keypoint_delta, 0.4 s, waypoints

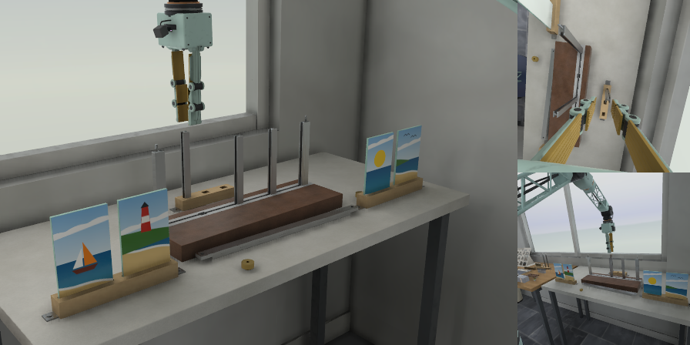R -171 318 1457, 2 100 -1, -65 2 76, 40. Base. Camera 567, 0 31 95, 100 -1 0

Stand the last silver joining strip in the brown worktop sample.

R491639503496502503496499503 B500500500
